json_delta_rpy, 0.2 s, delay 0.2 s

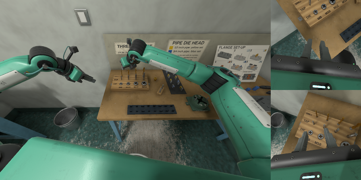R 644 155 1070, 49 40 -77, 64 -77 0, 43. L 482 321 1075, 47 -34 -81, -58 -81 1, 22. Base. Head 9 47. Camera 134 16 1411, 67 10 -74, 16 -99 0

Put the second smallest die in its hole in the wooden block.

{"right": {"position": {"x": -1.7, "y": -0.8, "z": 5.2}}}
